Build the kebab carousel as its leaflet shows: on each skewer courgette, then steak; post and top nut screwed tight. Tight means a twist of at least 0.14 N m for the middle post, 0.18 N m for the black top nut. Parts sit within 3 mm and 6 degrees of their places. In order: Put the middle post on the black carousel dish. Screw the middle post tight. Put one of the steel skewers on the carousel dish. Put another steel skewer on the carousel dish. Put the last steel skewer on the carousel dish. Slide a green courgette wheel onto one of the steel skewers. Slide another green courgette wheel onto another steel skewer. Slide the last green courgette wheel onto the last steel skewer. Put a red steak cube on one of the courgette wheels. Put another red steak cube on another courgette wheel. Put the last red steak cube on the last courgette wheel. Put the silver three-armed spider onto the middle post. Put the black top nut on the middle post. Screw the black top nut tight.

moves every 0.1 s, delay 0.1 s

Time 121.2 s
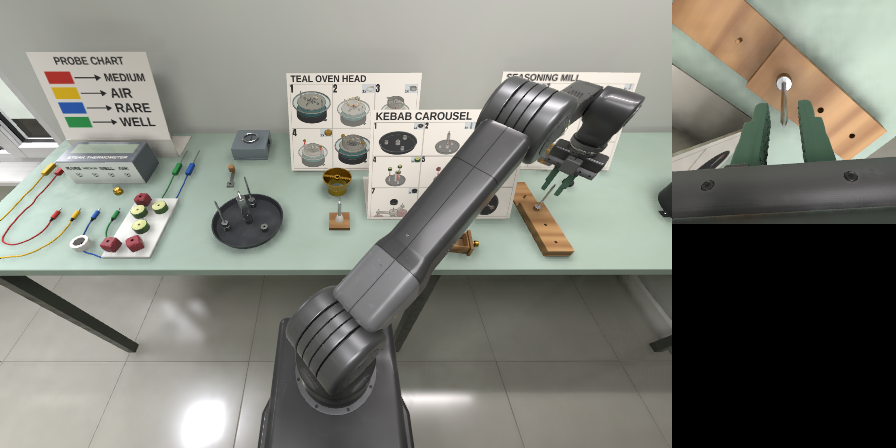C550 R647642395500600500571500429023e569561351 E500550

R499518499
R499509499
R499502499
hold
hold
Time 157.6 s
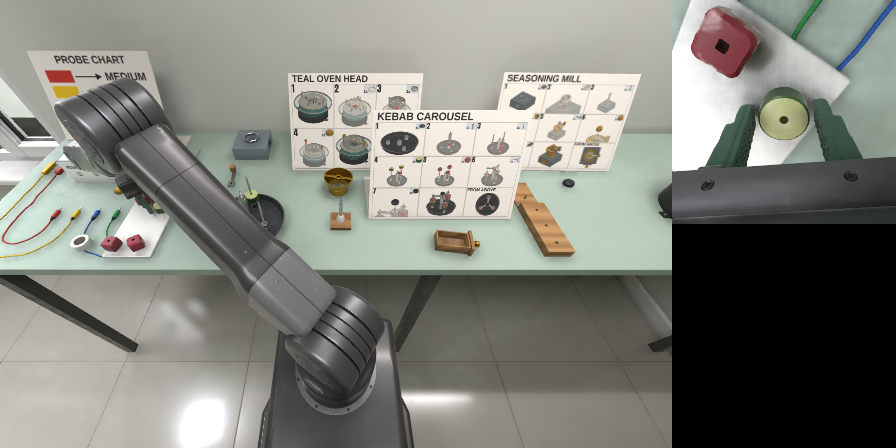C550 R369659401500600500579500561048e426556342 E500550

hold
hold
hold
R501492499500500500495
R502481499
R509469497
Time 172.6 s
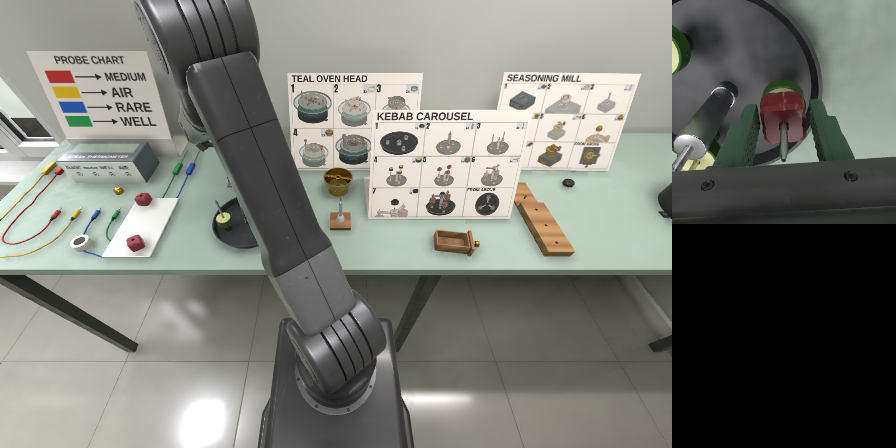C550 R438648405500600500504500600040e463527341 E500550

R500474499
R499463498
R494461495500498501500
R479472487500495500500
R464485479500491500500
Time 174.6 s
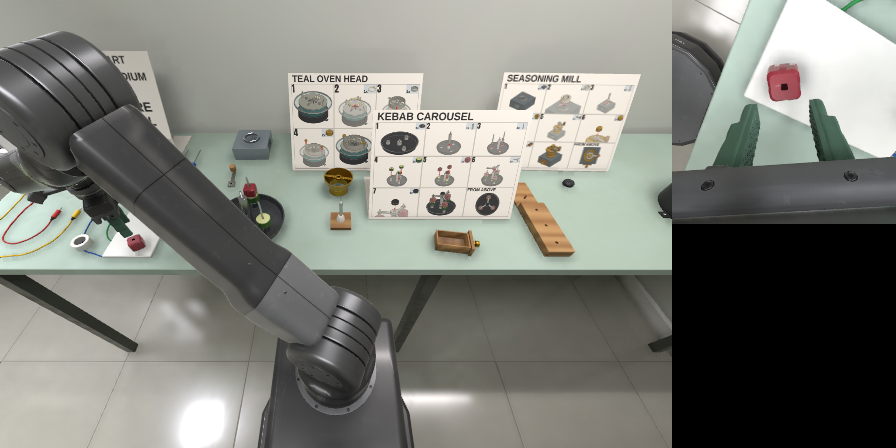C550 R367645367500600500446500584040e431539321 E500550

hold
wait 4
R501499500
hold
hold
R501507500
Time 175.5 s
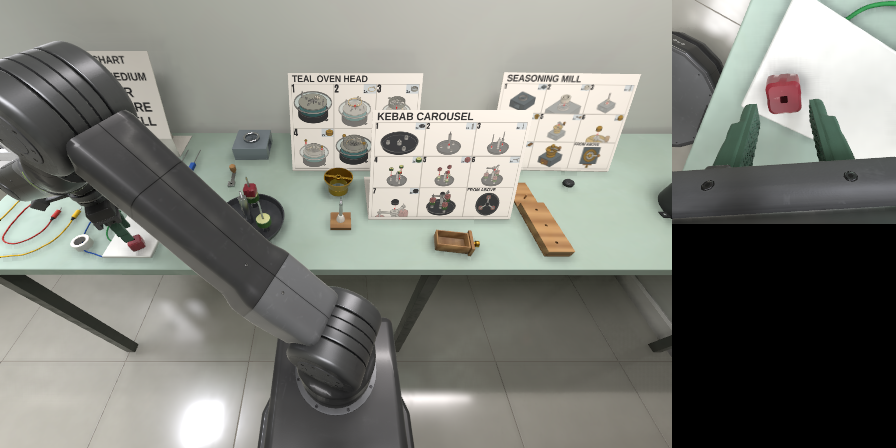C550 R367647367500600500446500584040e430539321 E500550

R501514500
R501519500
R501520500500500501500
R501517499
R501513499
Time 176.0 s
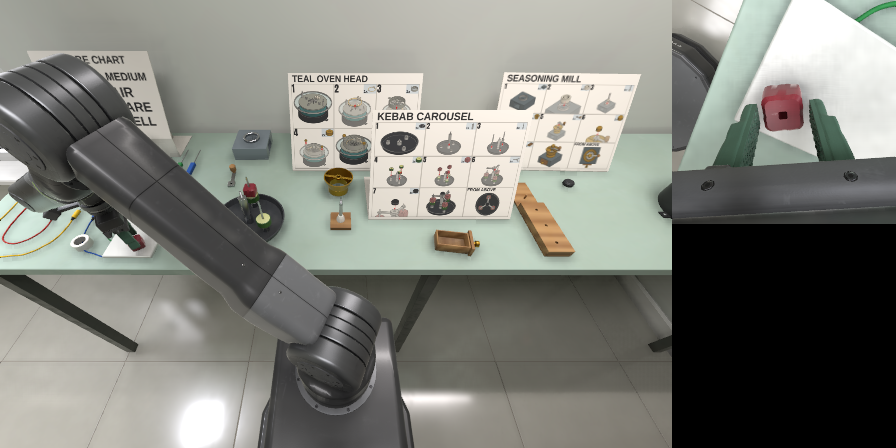C550 R367657367500600500446500584040e427543323 E500550

R501506499
hold
R501499500
hold
R501499500500500500486
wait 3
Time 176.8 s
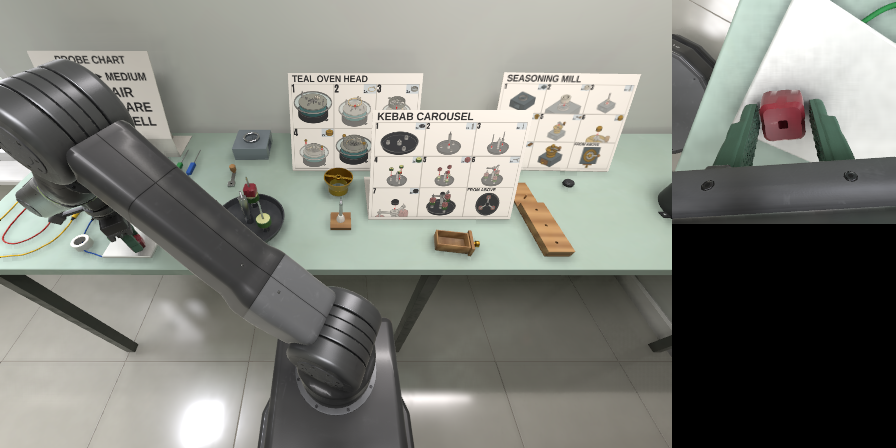C550 R367659367500600500446500584040e426544323 E500550

hold
R501500499
R501498499
R502487499500501500494
R504474501
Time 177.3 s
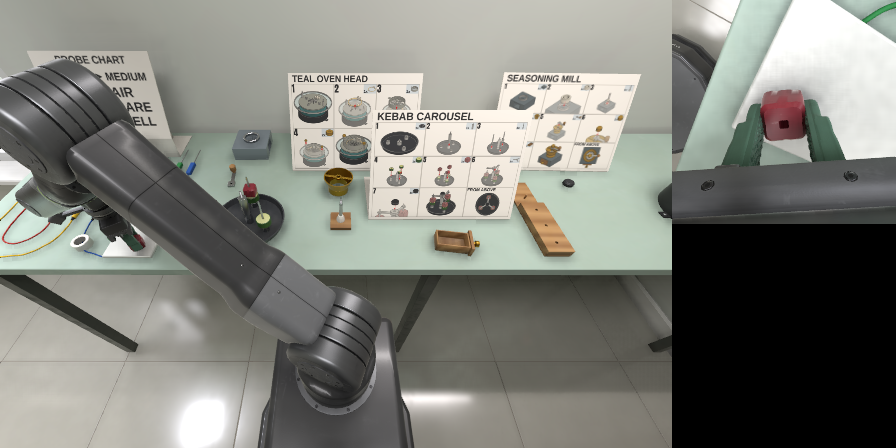C550 R367657367500600500446500584032e427543323 E500550

R512462503500505500500
R520456505500509500500
R526452507500511500500
R530453508500513500500
R535458509500514499500
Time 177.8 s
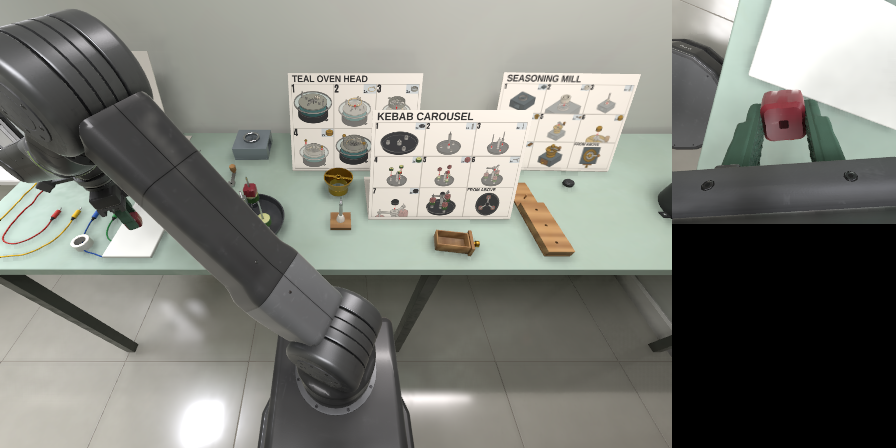C550 R377634370499600500461499592031e442530320 E500550

R540465511500514499500
R546478513500514500500
R552489514500514500500
R554496514500514499500
R553498514500513499500
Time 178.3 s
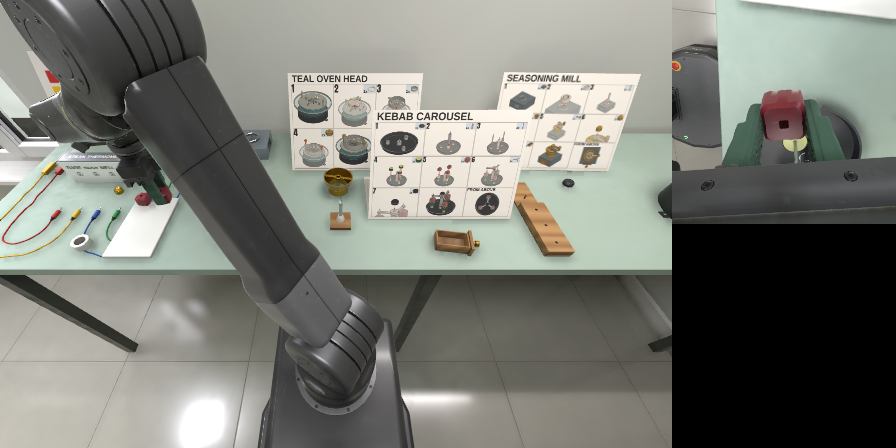C550 R403623377499600500487500599031e459520318 E500550

R552500514500513500500
R548503513500512500500
R533510508500508499500
R516515504
R505511501500501500500
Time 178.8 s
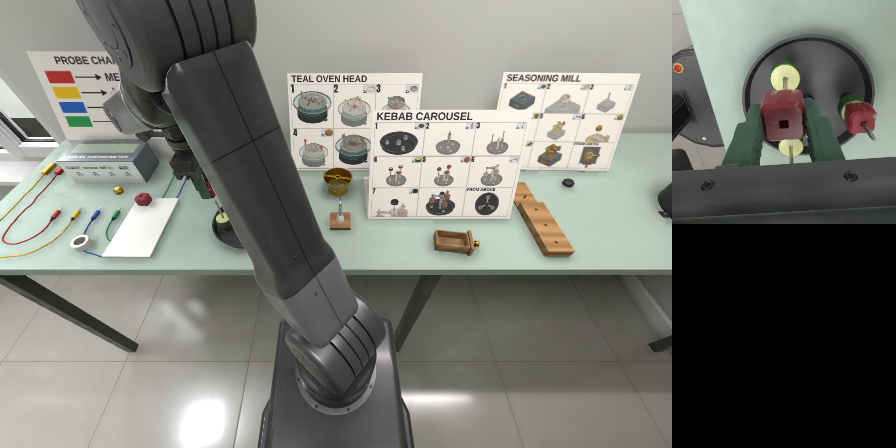C550 R423627383500600500504500600031e467517320 E500550

hold
hold
hold
hold
R502505499
R502510499
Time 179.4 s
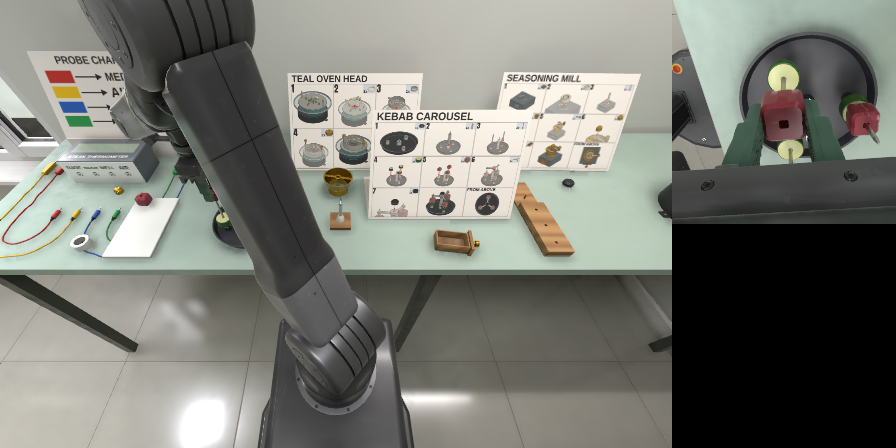C550 R423629383499600500504500600031e467517321 E500550

R501511499
R501511500
R501517500
R501523500
R501526499
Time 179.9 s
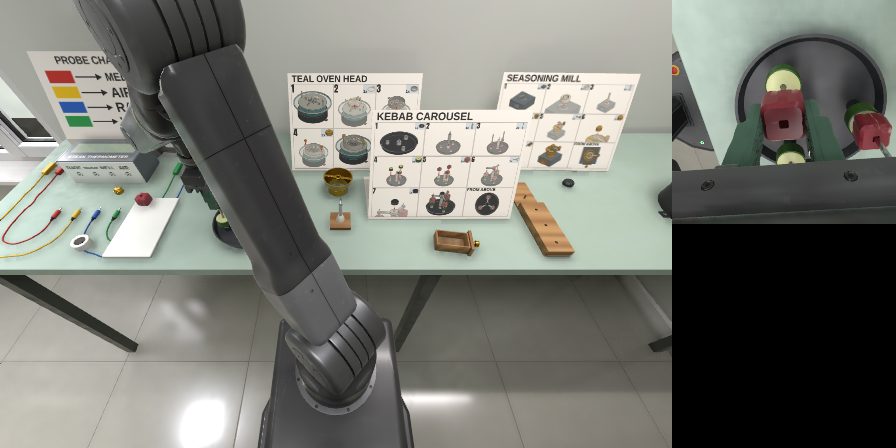C550 R423638383499600500504500600031e463520324 E500550

R501525499
R501518499
R502512499
R502506499
hold
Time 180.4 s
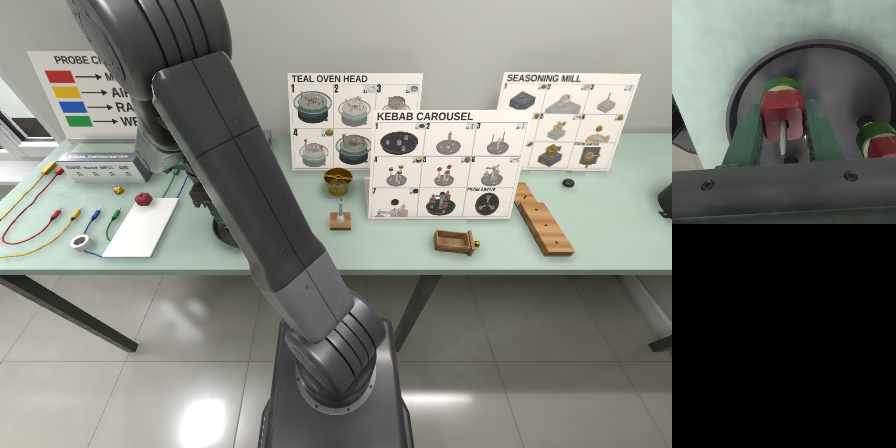C550 R423647382499600500504500600031e459523328 E500550

hold
R501499499
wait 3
R501499500500500500515
R501499500500500500509
hold
hold
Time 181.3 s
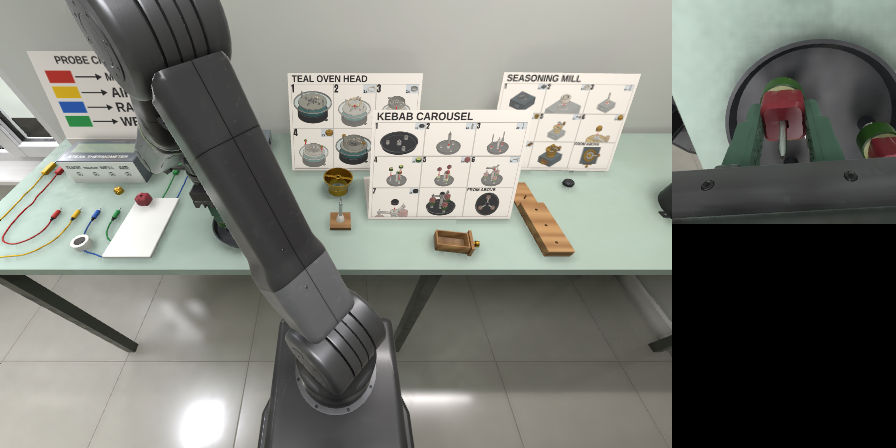C550 R423647383500600500504500600044e459523328 E500550

hold
hold
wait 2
R501489499
R501477500
R500467500
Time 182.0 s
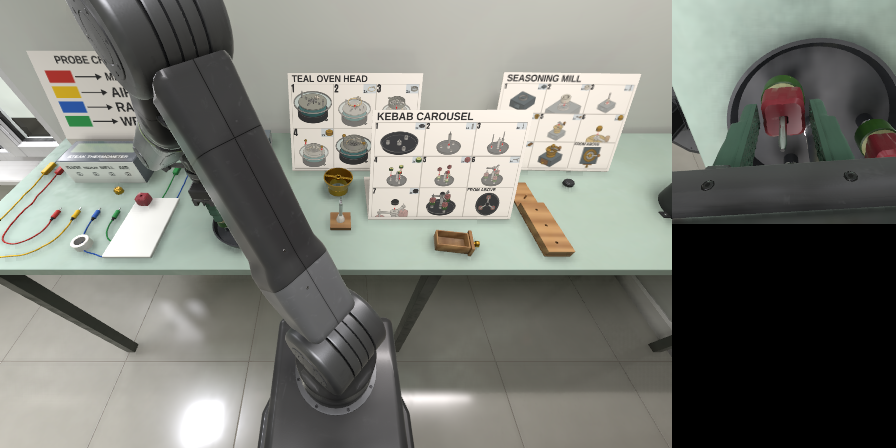C550 R423643383499600500504500600040e461521326 E500550

R496464501
R481471506
R466482511
R457492515
R454498517
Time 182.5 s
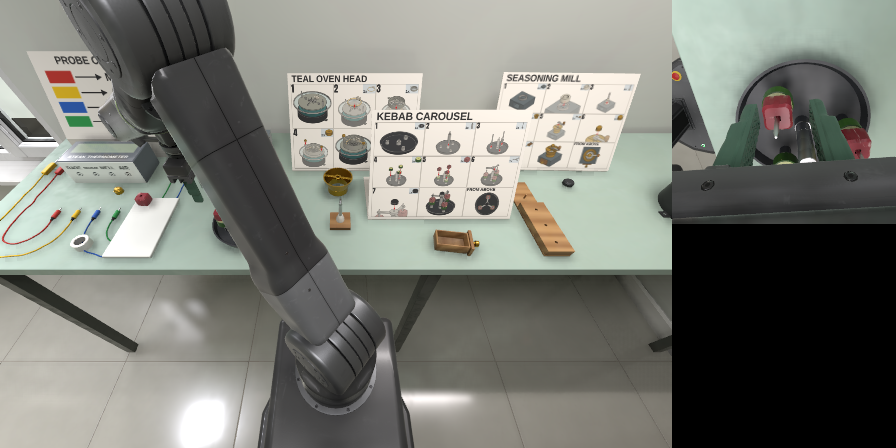C550 R410630387500600500504500600040e458522325 E500550

R453500517500501500500
R453500516
R454500516
R453502516
R454505517
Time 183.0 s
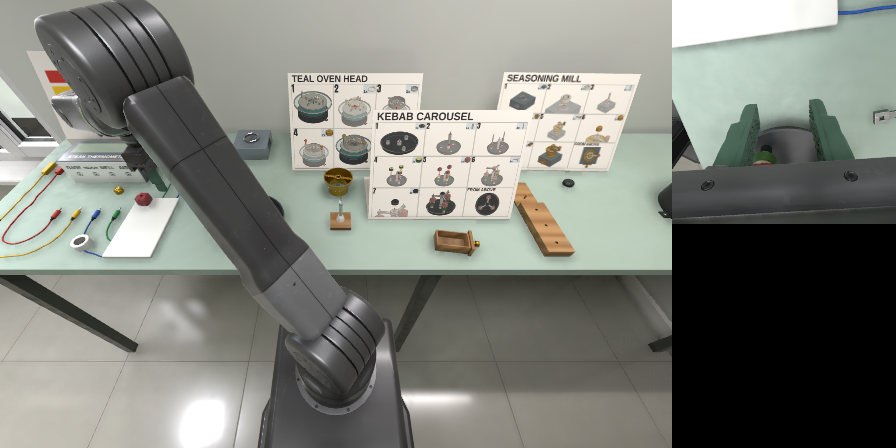C550 R384630397500600500505500600040e441536334 E500550

R454509516
R456514515
R458519515
R462523514
R467524511
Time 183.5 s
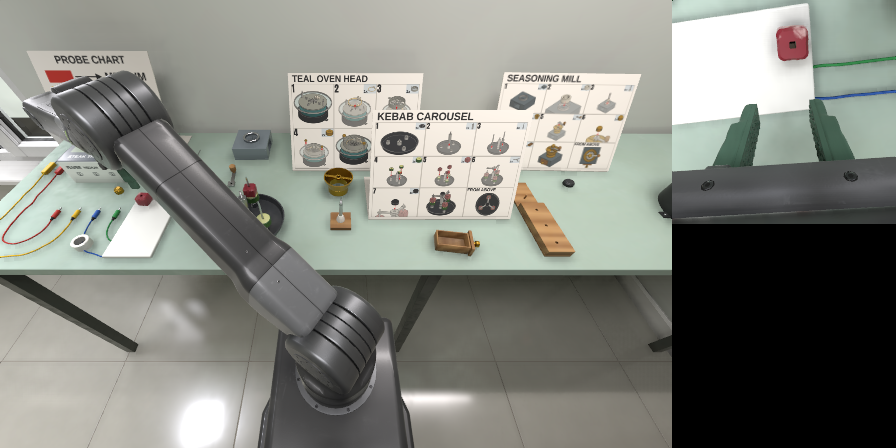C550 R360639406500600499505501600040e424559343 E500550

R480522506
R492518502
R499509500501501501500
hold
hold
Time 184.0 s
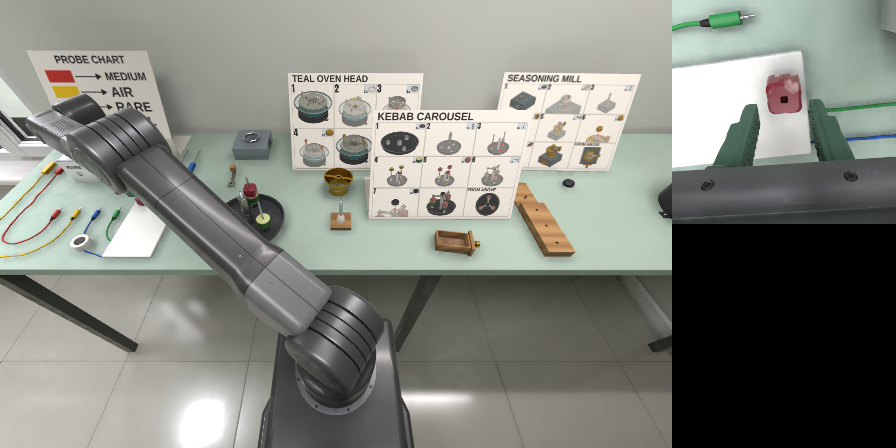C550 R354647408500600500506500600040e419568345 E500550

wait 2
R501506500
R501514500
R501519499
R501520499
R501517499
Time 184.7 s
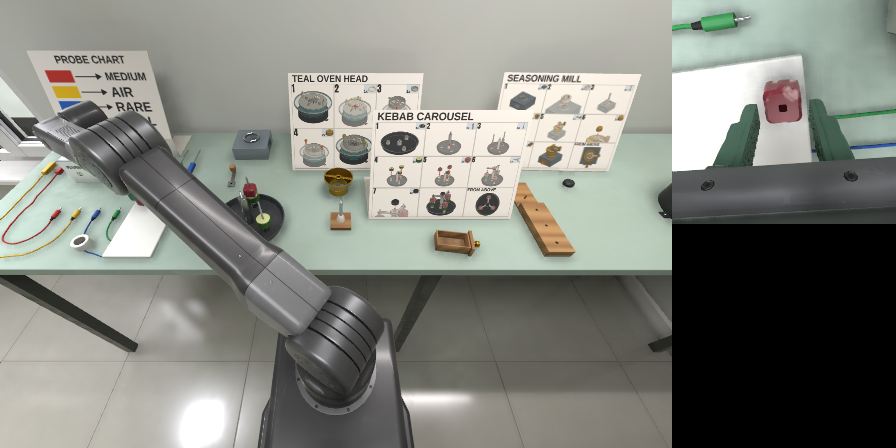C550 R354654408500600500506500600040e418571345 E500550

R501512499
R501506499
hold
hold
hold
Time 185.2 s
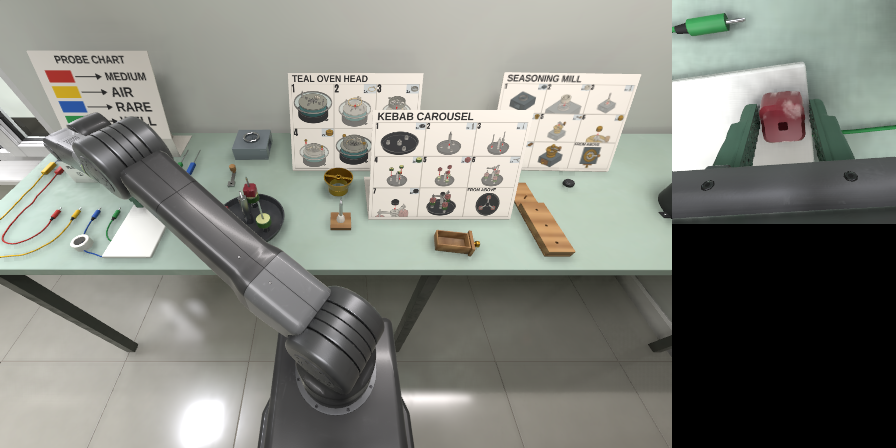C550 R354659408500600500506500600040e418572346 E500550

hold
hold
R501498498
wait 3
R501499499500499500486
hold
R501499499500500500500
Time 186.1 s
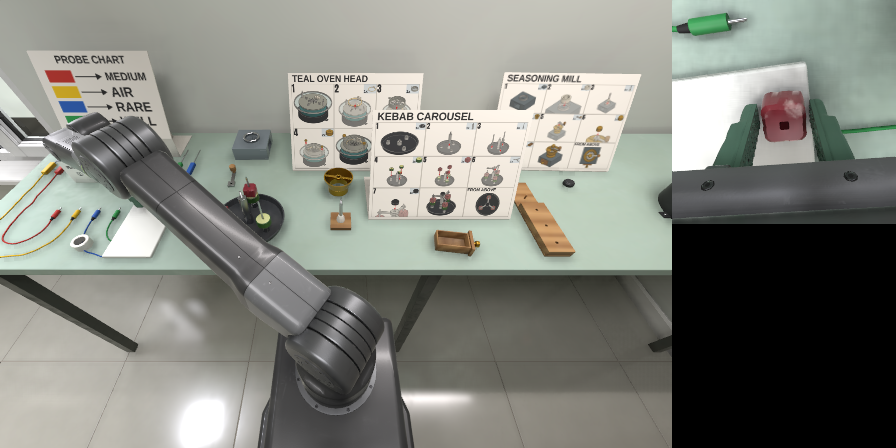C550 R354659408500600500505500600040e418572346 E500550

hold
hold
hold
R502492499500500500494
R503481499
R510469497
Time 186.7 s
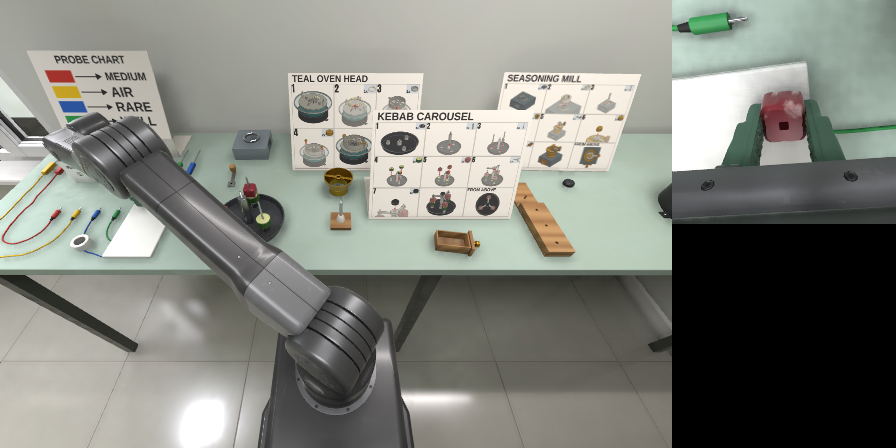C550 R355657408500600500505500600032e419571345 E500550

R522462493
R532459491
R538461489
R542465488
R545468487
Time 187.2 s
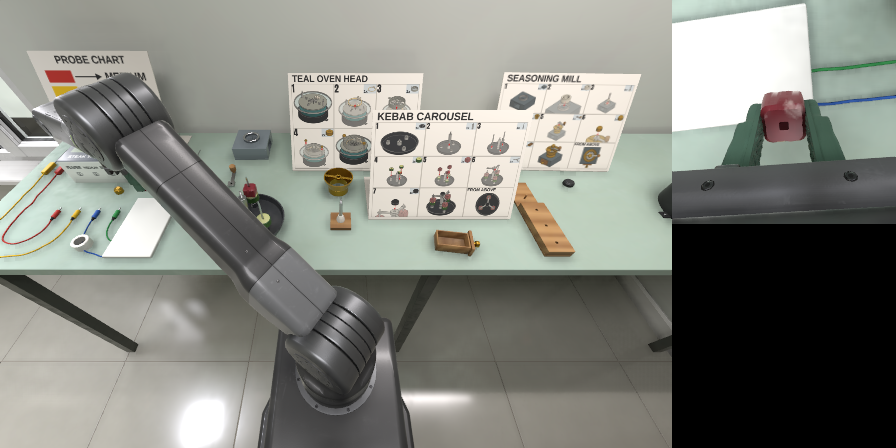C550 R369637404499600500505500600031e432547339 E500550

R547472486
R549476486
R551481486
R552486485
R553491485
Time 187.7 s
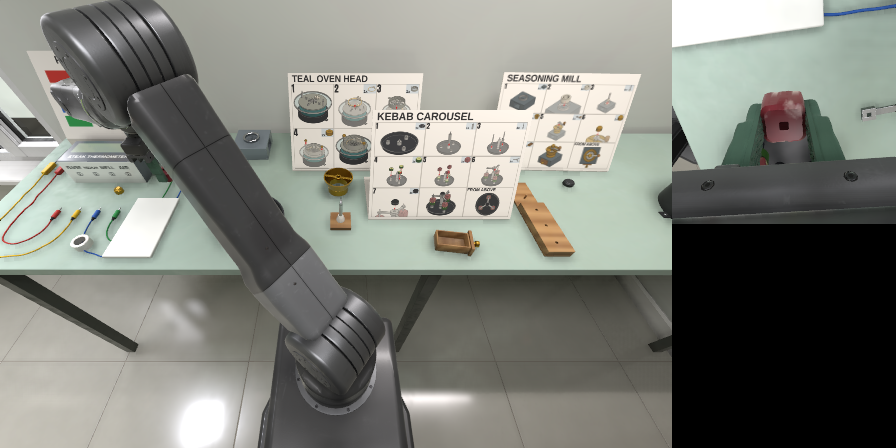C550 R395625397499600500505500600031e452528330 E500550

R554495485500499499500
R554497485
R554498485
R554499485
R553499485
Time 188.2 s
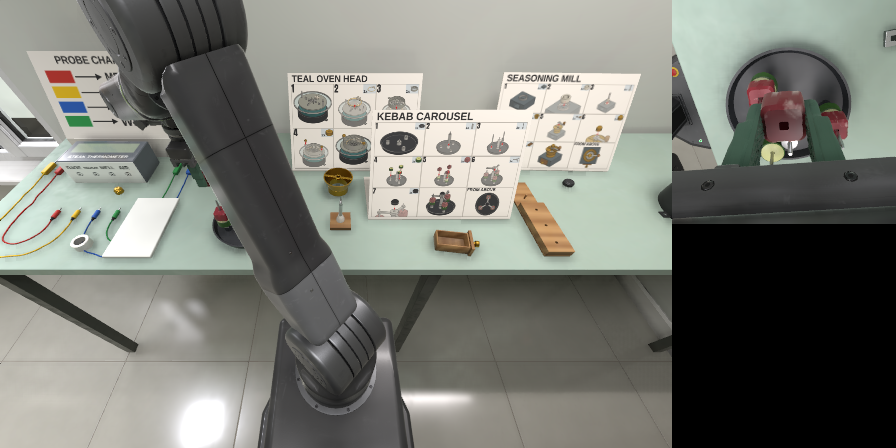C550 R424623389500600500504500600031e470517321 E500550

R552500485
R551501486
R540506489
R523513493
R510513497
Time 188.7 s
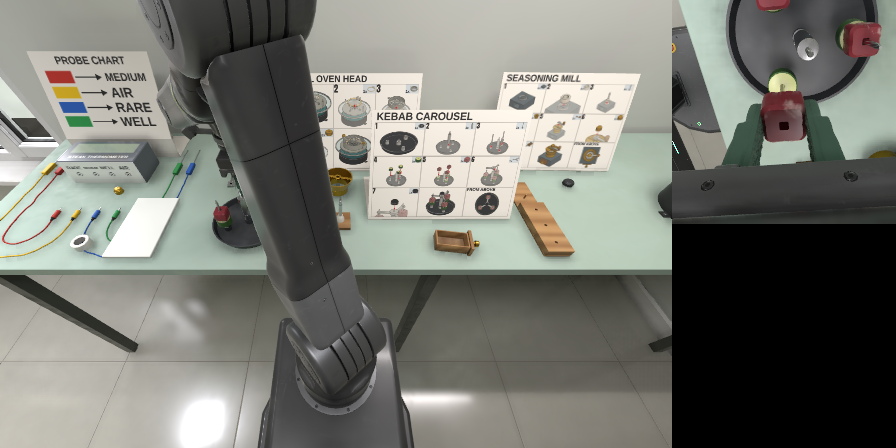C550 R448625382500600500504500600031e480512314 E500550

R503507499
R501501500
hold
hold
R501505500
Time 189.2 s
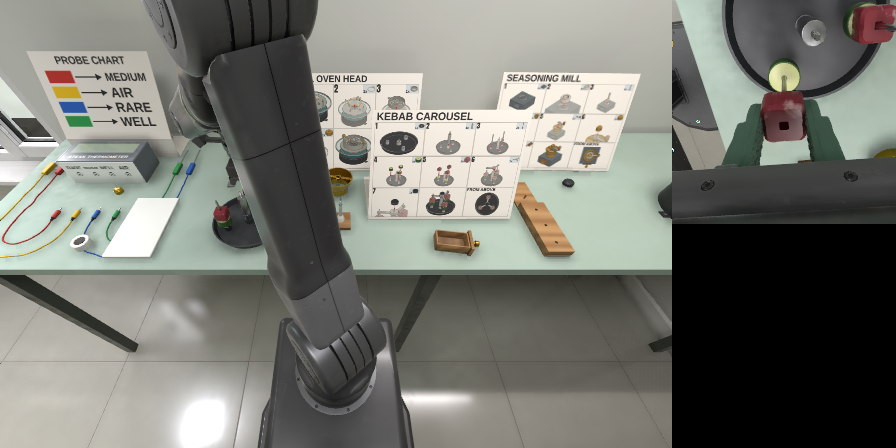C550 R450628381500600500504500600031e480513315 E500550

R501510500500499501500
R501512499
R500512499
R500517500
R501523500
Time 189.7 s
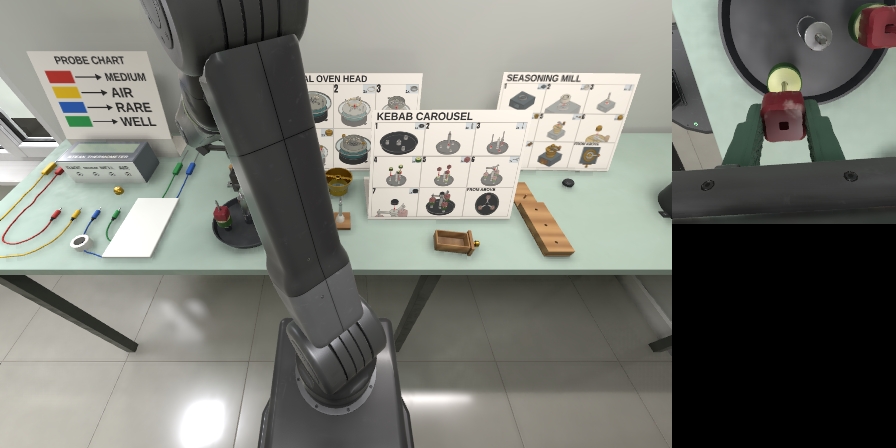C550 R450635381500600500503500600031e477514319 E500550

R501526499
R501524499
R501519499
R501512500
R500506500
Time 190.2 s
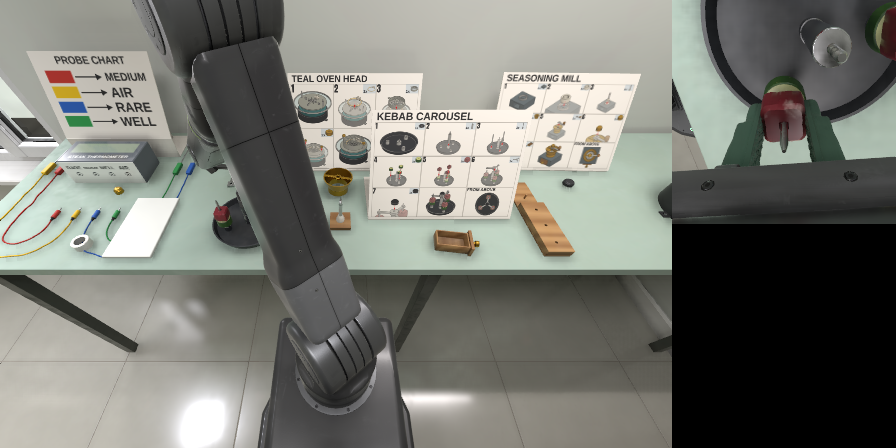C550 R450647381500600500504500600031e472518326 E500550

hold
R501499499
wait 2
R501499499500500500514
R501499499500500500509
hold
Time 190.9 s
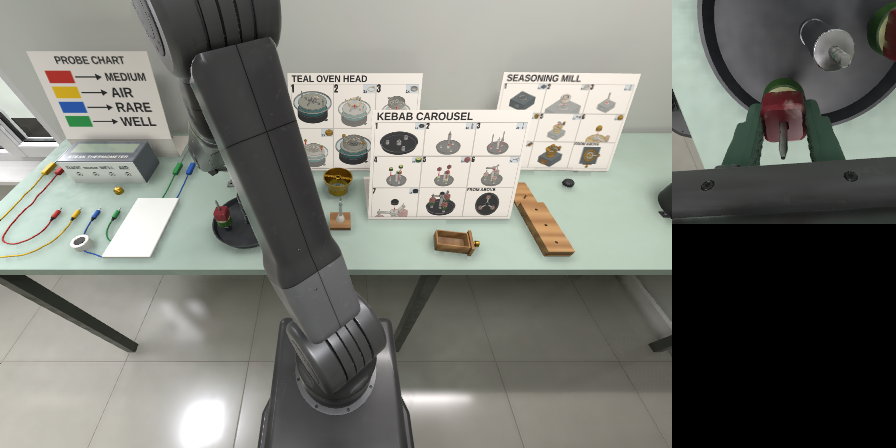C550 R450647381500600500504500600031e472518326 E500550

hold
hold
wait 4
R500500500
hold
hold
